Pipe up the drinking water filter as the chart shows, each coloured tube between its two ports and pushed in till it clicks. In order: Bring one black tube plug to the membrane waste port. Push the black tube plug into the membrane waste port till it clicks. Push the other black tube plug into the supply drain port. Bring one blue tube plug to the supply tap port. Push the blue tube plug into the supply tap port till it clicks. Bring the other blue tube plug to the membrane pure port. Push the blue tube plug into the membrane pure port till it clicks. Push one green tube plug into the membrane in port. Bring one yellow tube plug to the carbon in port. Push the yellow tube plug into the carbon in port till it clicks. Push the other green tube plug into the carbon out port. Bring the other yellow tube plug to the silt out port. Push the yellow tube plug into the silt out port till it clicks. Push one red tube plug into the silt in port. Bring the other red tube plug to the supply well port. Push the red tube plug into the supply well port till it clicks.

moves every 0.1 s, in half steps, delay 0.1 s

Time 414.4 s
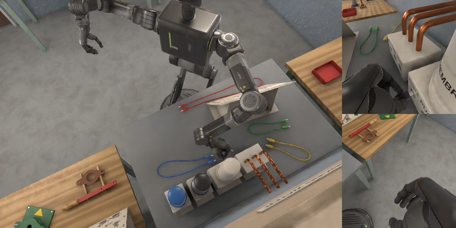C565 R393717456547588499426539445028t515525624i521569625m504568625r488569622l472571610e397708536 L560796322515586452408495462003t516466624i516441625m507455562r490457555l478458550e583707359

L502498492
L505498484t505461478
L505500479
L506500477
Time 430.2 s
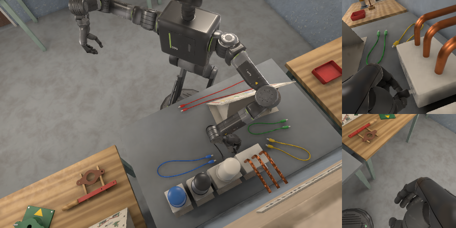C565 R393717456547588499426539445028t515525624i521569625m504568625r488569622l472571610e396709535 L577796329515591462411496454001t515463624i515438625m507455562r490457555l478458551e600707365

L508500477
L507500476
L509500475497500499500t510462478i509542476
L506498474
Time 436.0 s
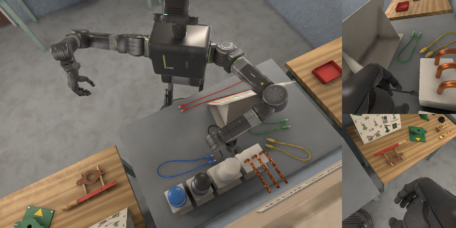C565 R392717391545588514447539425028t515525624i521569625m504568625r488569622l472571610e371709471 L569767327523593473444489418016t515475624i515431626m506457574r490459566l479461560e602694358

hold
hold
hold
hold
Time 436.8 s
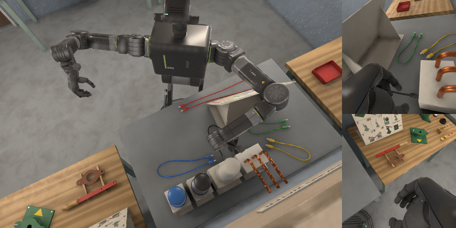C565 R392717391545588514447539424028t515525624i521569625m504568625r488569622l472571610e371709467 L570767327523593472445489417016t515475624i515431626m506457574r490459566l479461560e602694358

L484502501500496498500
L463508498501492496500
L436518493503486491500
L417528490504482489500
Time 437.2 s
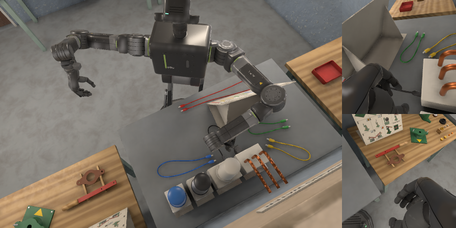C565 R393717391545588514447539424028t515525624i521569625m504568625r488569622l472571610e371709467 L565768328526593474447491415016t515475624i515431626m506457574r490459566l479460560e599694356

L407540490502480487500
L409548490501480486500e392538464
L417554488499480484500e387544471
L423560487499482484500e385554480
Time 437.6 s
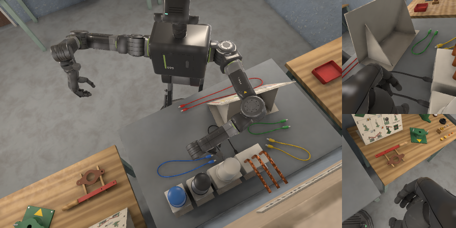C565 R392717391545588514447539424028t515525624i521569625m504568625r488569622l472571610e371709467 L548776326538590479459497409016t515475624i515431626m506457574r490459566l479460560e580701348

L430562486499484484500e391562491
L440560484497486484500e399560502
L459548487498490488500e420548506
L474532490499494492500
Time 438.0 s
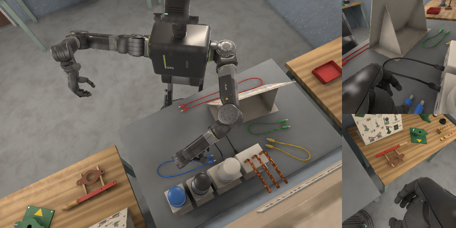C565 R392717391545588514447539424028t515525624i521569625m504568625r488569622l472571610e371709467 L535787323550585484469500405016t515475624i515431626m506457574r490459566l479460560e558712346

L489514496
hold
L502498502498500500500
hold
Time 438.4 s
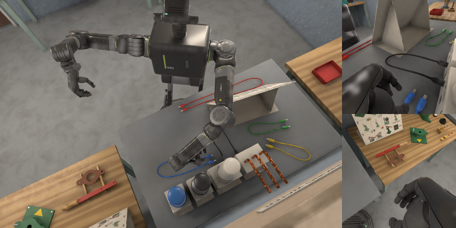C565 R392717391545588514447539424028t515525624i521569625m504568625r488569622l472571610e371709467 L533790322552584485471501404016t515475624i515431626m506457574r490459566l479460560e551717347

L502498500
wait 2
L513518506500498500500
L524538512
L533552514500496500500
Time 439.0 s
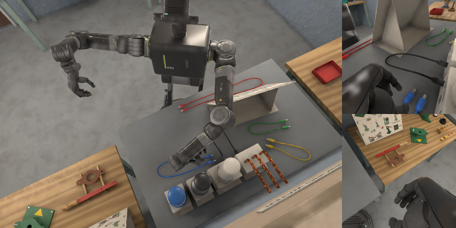C565 R392717391545588514447539424028t515525624i521569625m504568625r488569622l472571610e371709467 L533791322552584484471500404016t515475624i515431626m506457574r490459566l479460560e551717347

L533550512500496500500
L526544508
L517534503
L508524501
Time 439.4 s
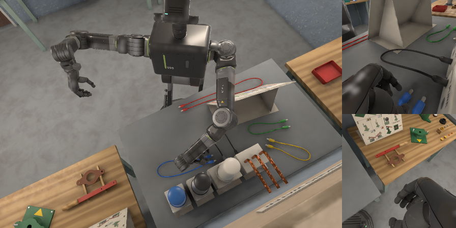C565 R393717391545588514447539424028t515525624i521569625m504568625r488569622l472571610e371709467 L539801324553584486474500404016t515475624i515431626m506457574r490459566l479460560e554723348

L504516499
L502510500
L502506502
Lt499498500i499504499
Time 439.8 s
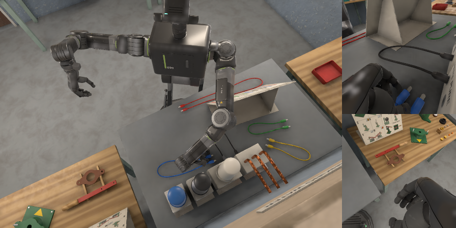C565 R392717391545588514447539424028t515525624i521569625m504568625r488569622l472571610e371709467 L540804324553583486474500404015t516474624i516431626m506457574r490459566l479460560e554725348

Lt499496500i499506500
hold
Lt499495500i500505500
Lt499496500i500508499
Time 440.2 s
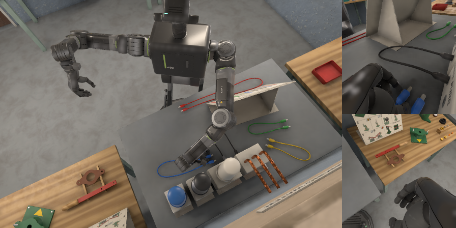C565 R392717391545588514447539424028t515525624i521569625m504568625r488569622l472571610e371709467 L540804325553583486473500404012t516472624i515434626m506457574r490459566l479460560e554725348

Lt499496500
Lt499495500i500508499
Lt499492497i501509497
Lt501476491i504524490m500500497r500500498l500500498
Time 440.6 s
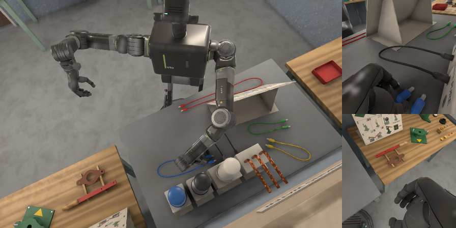C565 R392717391545588514447539424028t515525624i521569625m504568625r488569622l472571610e371709467 L540804324553583486473500404007t516469625i515438626m506457574r490459566l479460560e554725348

Lt504462481i508536480r500500497
Lt504459477i508537477m501500497l501500497
Lt504459478i508538477m501500497r500500497
Lm500500497r500500497l501499498
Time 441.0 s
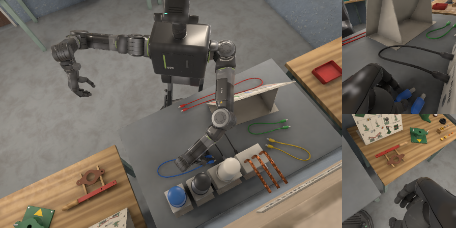C565 R392717391545588514447539424028t515525624i521569625m504568625r488569622l472571610e371709467 L540804324553584485473500404003t517467624i516442625m506456571r490459563l479460557e554725348

Lm500500497l500500498
Lm500500497r499500497l500500498
hold
L504494501m500500497r500499497l500499498
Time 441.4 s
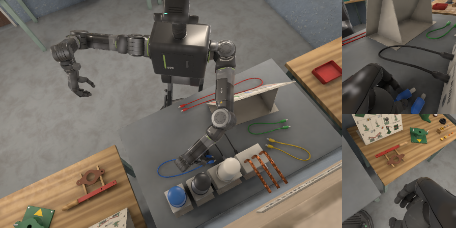C565 R392717391545588514447539424028t515525624i521569625m504568625r488569622l472571610e371709467 L540804324553584486474500404002t517466624i516441625m507456567r490459560l479460554e554726348

L504476501
L497452509500500502500m500500497r500499498l500499498e519458491
L487432521499502504500t505467484i506533482r500499498l500499498
L477428543499506508500t506474489i505526487m500499497
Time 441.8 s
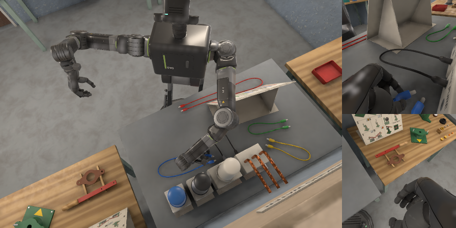C565 R393717391545588514447539424028t515525624i521569625m504568625r488569622l472571610e371709467 L539799325552584485473500404002t513466623i516441625m507456564r490458557l478459552e556722347

L467438565498508513500t506482494i502519493r500499498l500499498
L463450580499512516500t507477491i504522490m500499499r499499499
L467458589499516518500t507473489i505526488e532462498
L484464590500520520500t506469486i506530485e541462501
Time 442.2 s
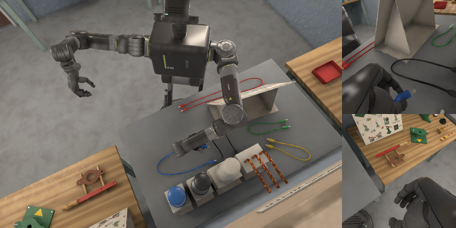C565 R392717391545588514447539424028t515525624i521569625m504568625r488569622l472571610e371709467 L532788337544588481467496406003t515467624i516441625m507455562r490457555l478458550e563712346

L509470586498524523500t505465483i507534482m500500501l500500501
L543480570498526525500t506462480i508537478
L577490545500528522500t506460478i508538476
L599500517501526518500
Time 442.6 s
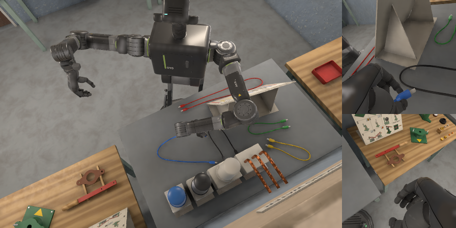C565 R392717391546588514447539424028t515525624i521569625m504568625r488569622l472571610e371709467 L535783352526593473453488413003t516466624i516441625m507455562r490457555l478458551e574706347

L607504497500522512500t506463481i508536479e613486539
L607506483501516508500t505470486i506530485m500499499r500499499l501500499e601482543
L603506476501514506500t504478491i504522490m500499498l500500499
L601508472500514502500t503482494i503518493m500500499
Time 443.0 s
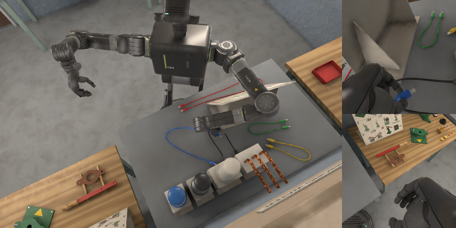C565 R393717391545588514447539424028t515525624i521569625m504568625r488569622l472571610e371709467 L555784351514595471442484420003t516466624i516441625m507455562r490457555l478458550e595703354

L600508470500514500500t504479492i504520491
L600512468501518496500t504475490i505525489m500500501r500500501l501500501
L598518468501522492500t504470487i505528486
L586524472498528488500t505467484i506532483e533500527
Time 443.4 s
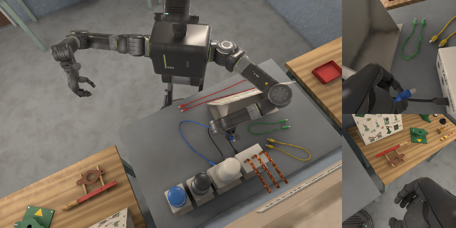C565 R393717391545588514447539424028t515525624i521569625m504568625r488569622l472571610e371709467 L573786345511595470434485427004t516467624i516441625m507455562r490457555l478458550e611702363

L568528480497532484500t505463481i507535480
L540530487495536483500t506460478i509538477
L521532494493538481500
L508526497493534485500
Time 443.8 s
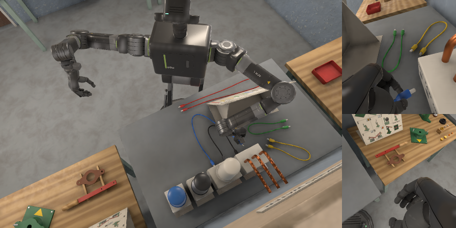C565 R393717391545588514447539424028t515525624i521569625m504568625r488569622l472571610e371709467 L585792341514593465418491443003t516466623i516441625m507454562r490457556l478458551e615703367

L502520500494526489500t506465482i508535480
L500510500497518492500t505466483i507535481e495516497
Lt504472488i506528487m500500499r500500499l500500499e502512502
L502500502t503480493i504520492
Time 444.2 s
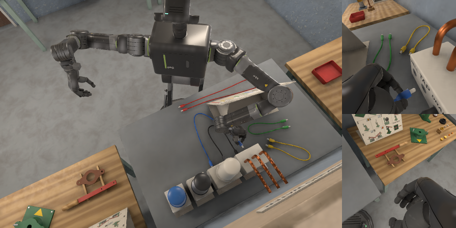C565 R392717391545588514447539424028t515525624i521569625m504568625r488569622l472571610e371709467 L586795341514591460409495458003t516466623i516441625m507454562r490457556l478458551e613705365

L502500500t502482494i503519493
Lm500500501l501500500
hold
hold
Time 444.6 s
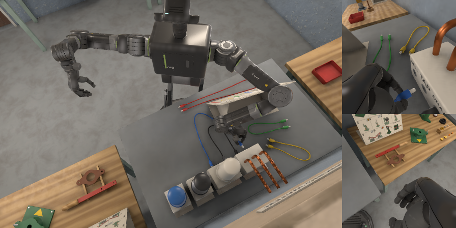C565 R393717391545588514447539424028t515525624i521569625m504568625r488569622l472571610e371709467 L586795341514591460409496458004t516467624i516441625m507454562r490457555l478458550e613706365

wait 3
L502500498500506500500
L503502495500514502500
L505502495502518502500
L506502497502518500500
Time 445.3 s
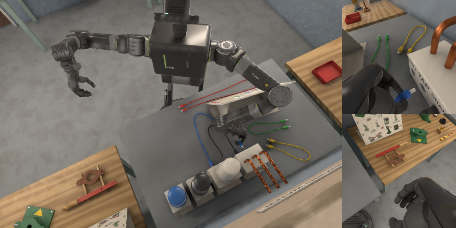C565 R393717391545588514447539424028t515525624i521569625m504568625r488569622l472571610e371709467 L586795340511591459407495463004t516467624i516441625m507454562r490457555l478458550e614706366

L504500497500512500500e510502508
hold
hold
hold
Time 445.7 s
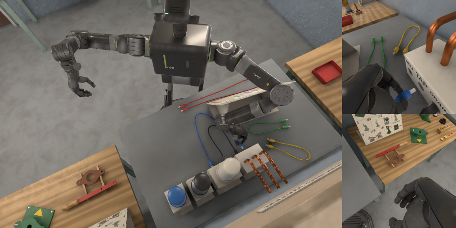C565 R393717391545588514447539424028t515525624i521569625m504568625r488569622l472571610e371709467 L586796340509591459405495469004t516467624i516441625m507454562r490457555l478458550e616706367

hold
L503500495502500500500
L506500491502500502500
L508500486502500502500
L507500484
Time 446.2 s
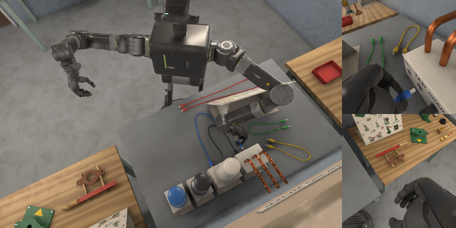C565 R393717391545588514447539424028t515525624i521569625m504568625r488569622l472571610e371709467 L587796339508591460405495469004t516467624i516441625m507454562r490457555l478458550e616706367

L507500484
L508500486
L506500489
L506500489
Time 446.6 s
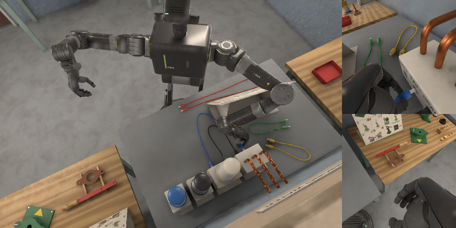C565 R393717391545588514447539424028t515525624i521569625m504568625r488569622l472571610e371709467 L588796337508591460405495469004t516467624i516441625m507454562r490457555l478458550e616706368

hold
hold
Lt504476491i505523490r500500501l500501501
Lt504472488i505527487
Lt505468485i507530484
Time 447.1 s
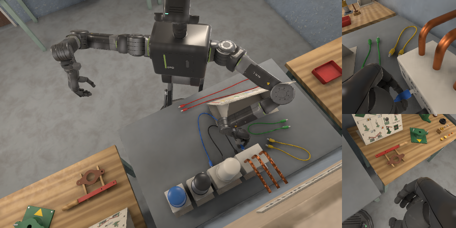C565 R393717392545588514447539424028t515525624i521569625m504568625r488569622l472571610e371709467 L588796336508591460405495469004t516467624i515441625m507454562r490457555l478458550e616706368

L503498493t506463481i508535480
L506498487t506460478i509538477
L505498481
L506500477
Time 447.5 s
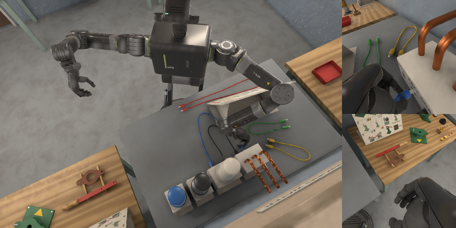C565 R393717392545588514447539424028t515525624i521569625m504568625r488569622l472571610e371709467 L589796335508592461405495469003t516466624i516441625m507454562r490457556l478459551e616705368

L504500477i509539476
L506498475
L505498473
L505498473
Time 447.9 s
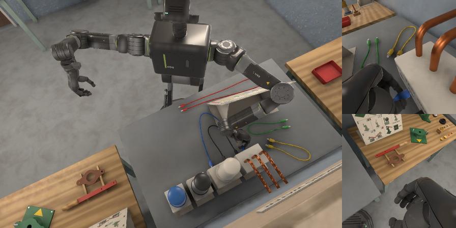C565 R392717392545588514447539424028t515525624i521569625m504568625r488569622l472571610e371709467 L589796334508592461405495469002t514464623i515440625m507454562r490457556l478459551e616705368

L505498471t507463479
L505496469
hold
L501498471
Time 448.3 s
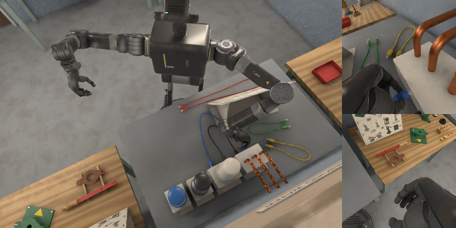C565 R392717392545588514447539424028t515525624i521569625m504568625r488569622l472571610e371709467 L589796333508592462405496468002t510463622i515438626m507454562r490457556l478459551e616705367

L503500473
hold
L507500481
L506500489
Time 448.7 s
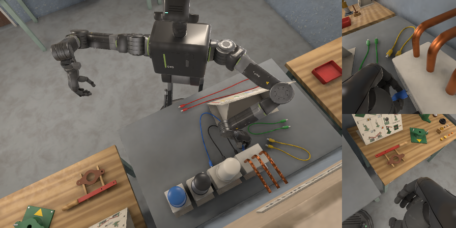C565 R392717392545588514447539424028t515525624i521569625m504568625r488569622l472571610e371709467 L589796333509592462405496468001t509462622i515437626m507454562r490457556l478459551e615705367

L505500495
L504498497
L504498499
hold
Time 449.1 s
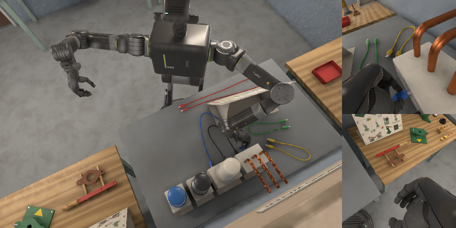C565 R392717391545588514447539424028t515525624i521569625m504568625r488569622l472571610e371709467 L589796333508592461405495469001t510463622i515438626m507454562r490457556l478459551e616706368

hold
L502498498t507472487i507533484
L502500500t502490497i502512497
L501500504500494500500t500501500i500499500
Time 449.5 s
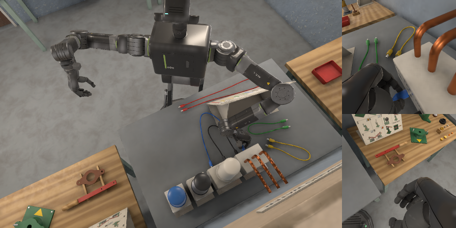C565 R392717392545588514447539424028t515525624i521569625m504568625r488569622l472571610e371709467 L589796333508591460405495469002t511463622i515438626m507454562r490457556l478459551e616706368

L497502507500488500500i500499500
L496504511502482500500t500501499i500498499
L494504511502484500500t500501499i500498500
L497502509502488500500t500506500i500494500m500500502r500501501l500501501
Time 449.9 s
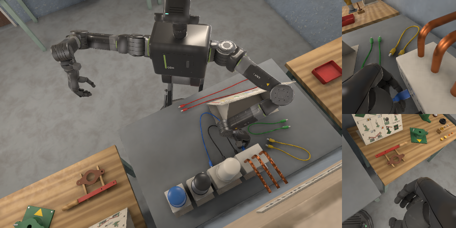C565 R393717391545588514447539424028t515525624i521569625m504568625r488569622l472571610e371709467 L589796334511591461407495463006t511466623i515436626m507454562r490457556l478459551e615706367

Lt502508501i500495500m500503504r500500503
Lt503507502i500498500m500502507r500501504l501502505
Lt504500502i500504500m499501510r500502509l501502508
Lt502496501i500505500l501501507
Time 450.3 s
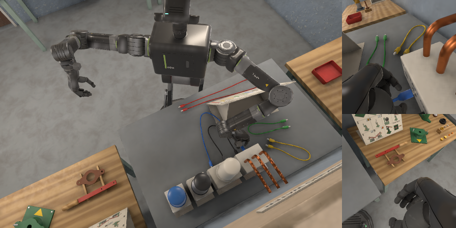C565 R393717391545588514447539424028t515525624i521569625m504568625r488569622l472571610e371709467 L589797336513592462410496458014t513473623i515431625m507457566r490457559l478460553e614707366

Lt501495500i500505500
Lt500495500i500505500
Lt500496500i500505500
Lt500496500i500506500
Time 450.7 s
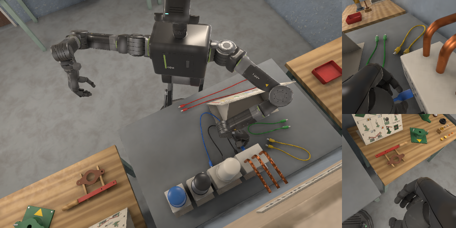C565 R393717391545588514447539424028t515525624i521569625m504568625r488569622l472571610e371709467 L589797336513592462409496458007t515469624i515437626m506456574r490459566l479461560e614707366

Lt500499500i500502500
Lt502483494i503517493m500500499r500500499l500500499
Lt504468485i506531484m500500497r500500497l501500497
Lt506458476i509539475
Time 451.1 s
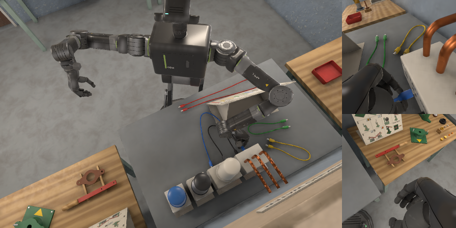C565 R393717391545588514447539424028t515525624i521569625m504568625r488569622l472571610e371709467 L588797336513592462409496458004t515467625i516440626m506456574r490459566l478461560e614707366

L500498498t506459477m500500497r500500497l501499497
L501498494i509539475m500500497r500500497l501499497
L503496491m500500497
L503498485i509540475m500500497r500500497l500500498
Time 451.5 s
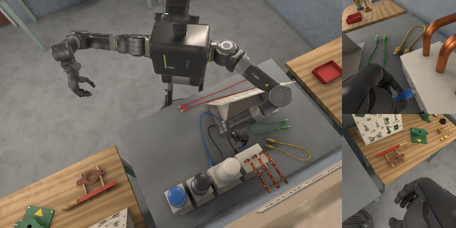C565 R393717391545588514447539424028t515525624i521569625m504568625r488569622l472571610e371709467 L588797335513592463409496458002t515465624i516440625m506456570r490459562l479460556e614707366

L503498481
L504498479t507462479m500500497r500499497l500500498
L506498477
L506498475i510543474m500500497r500499498l500499498
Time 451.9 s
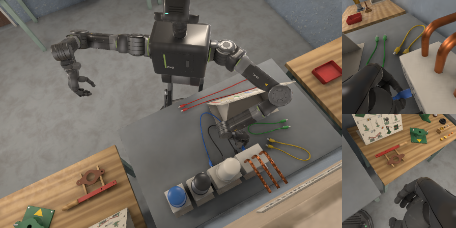C565 R392717392545588514447539424028t515525624i521569625m504568625r488569622l472571610e371709467 L588796335513592463410496457001t513463623i515439625m506456567r490459559l479460553e614707366

L506498475
L503498473496502501500t509463479i510542475m500499497r499499498
L503496473
L502498475
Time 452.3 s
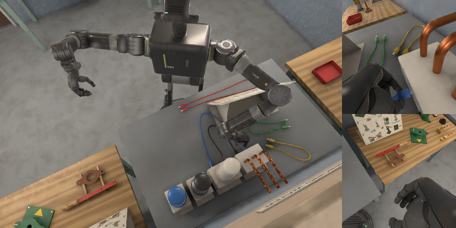C565 R392717392545588514447539424028t515525624i521569625m504568625r488569622l472571610e371709467 L589796334513592464410496457001t511462623i515438626m506455564r490458557l478459551e614707366

L502498479
L502500479
L505500481
L506500489
